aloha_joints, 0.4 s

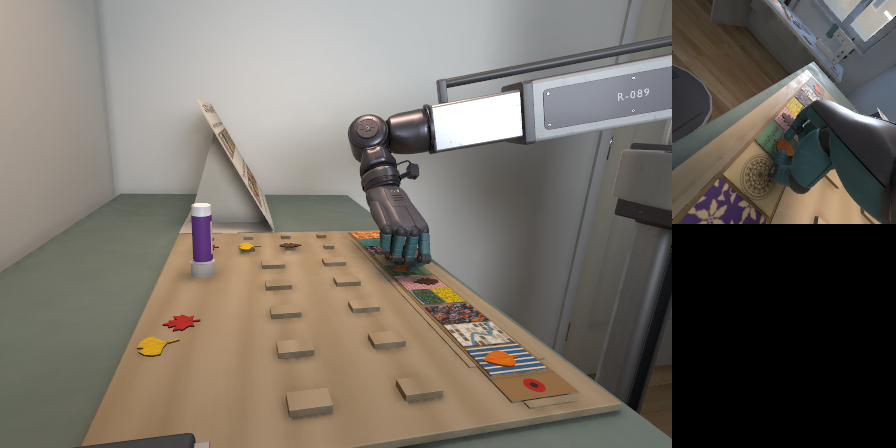R joints 26 77 118 33 -96 -120, 553 -139 871, -1 1 -100, -5 100 1, 2, tips 18 31 104, 18 64 105, 7 33 70, -8 29 64, -17 31 57. Torso joints 706. Base. Camera 880 365 1100, -37 -89 -26, -93 36 5
[0.449, 1.341, 0.118, 0.571, -1.680, -2.102, 0.03, 0.018, 0.031, 0.104, 0.018, 0.064, 0.105, 0.007, 0.033, 0.070, -0.008, 0.029, 0.064, -0.017, 0.031, 0.057, 0.706, 0.000, 0.000, 0.000]

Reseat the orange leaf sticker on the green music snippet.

[0.459, 1.339, 0.104, 0.595, -1.608, -2.003, 0.00, 0.018, 0.034, 0.102, 0.019, 0.058, 0.102, 0.007, 0.033, 0.069, -0.008, 0.029, 0.063, -0.017, 0.031, 0.057, 0.706, 0.000, 0.000, 0.000]
